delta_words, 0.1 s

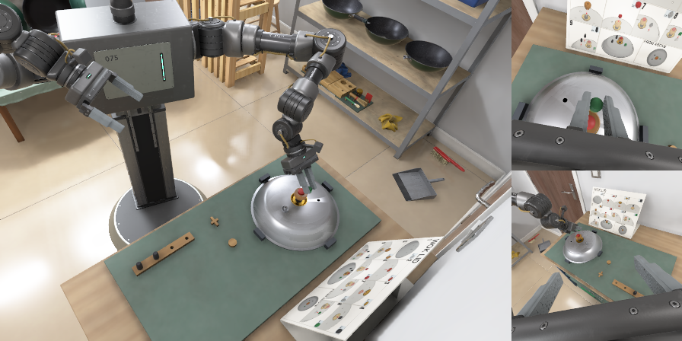R -244 583 638, 82 56 -14, -14 -4 -99, 110. L 263 884 671, 44 73 -53, -77 0 -64, 20. Base. Camera 1904, 8 77 63, 99 -10 0

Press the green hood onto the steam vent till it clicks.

R right 0 L left 54 down 12 away 1 tipaway 1 cw 3 close 19 B500500500
